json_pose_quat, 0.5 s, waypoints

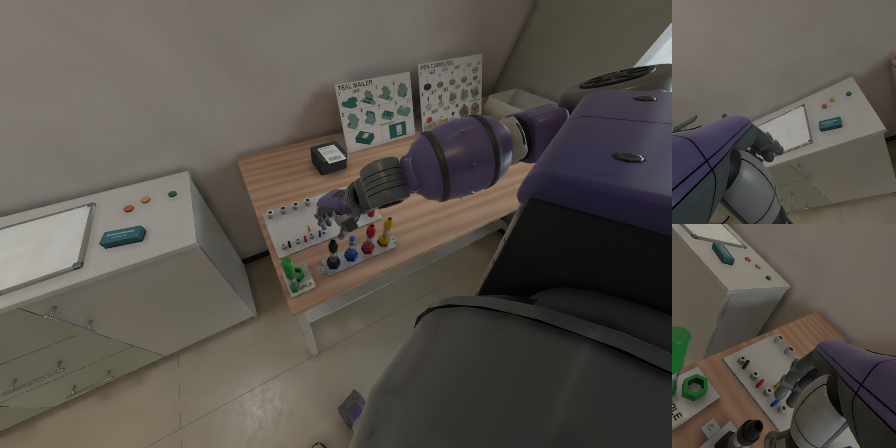R 352 -295 144, 0 0 -100, 100 2 0, 34, tips 15 23 124, 24 71 125, 6 71 125, -10 41 65. L 446 265 445, 0 0 -100, -100 0 0, 96, tips 15 12 123, 21 -106 124, 4 -106 125, -13 -107 122. Base. Head -45 50. Camera 102 -54 578, 46 -45 -77, -71 -71 0
{"right": {"position": [0.352, -0.295, 0.144], "rotation": [0.001, -0.700, -0.714, 0.002], "gripper": 0.034, "thumb": [0.015, 0.023, 0.124], "index": [0.024, 0.071, 0.125], "middle": [0.006, 0.071, 0.125], "ring": [-0.010, 0.041, 0.065]}, "left": {"position": [0.446, 0.265, 0.445], "rotation": [0.000, -0.707, 0.707, -0.002], "gripper": 0.096, "thumb": [0.015, 0.012, 0.123], "index": [0.021, -0.106, 0.124], "middle": [0.004, -0.106, 0.125], "ring": [-0.013, -0.107, 0.122]}, "base": [0.000, 0.000, 0.000], "head": [-0.785, 0.873]}

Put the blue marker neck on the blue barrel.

{"right": {"position": [0.487, -0.435, 0.083], "rotation": [0.003, -0.525, -0.851, 0.002], "thumb": [0.015, 0.022, 0.124]}, "left": {"position": [0.447, 0.265, 0.445]}}
